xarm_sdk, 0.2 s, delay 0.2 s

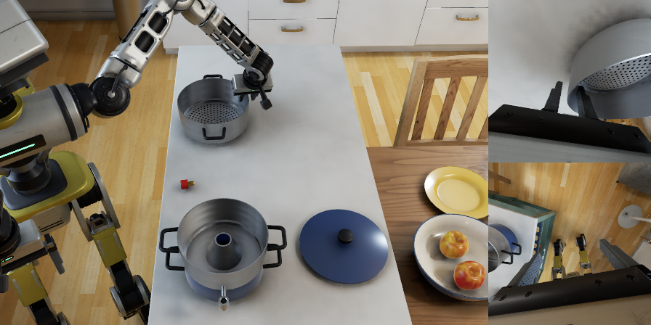R 397 -73 296, 0 0 -100, 0 -100 0, 110. L -44 657 81, -46 10 -88, -32 -95 6, 28. Base. Camera 976 14 1083, -58 36 -73, 53 85 0
right.set_servo_cartesian([396.6, -72.5, 296.4, -179.9, -0.1, -0.1])
right.set_gripper_position(850)
left.set_servo_cartesian([-44.1, 656.6, 81.1, 176.4, 28.0, -20.4])
left.set_gripper_position(219)
base.move(0.0, 0.0, 0.0)

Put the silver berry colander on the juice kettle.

right.set_servo_cartesian([396.7, -72.6, 296.3, -179.9, 0.0, -0.1])
left.set_servo_cartesian([-44.9, 655.5, 60.8, 176.5, 28.0, -20.4])
base.move(-0.1, 0.0, 0.0)
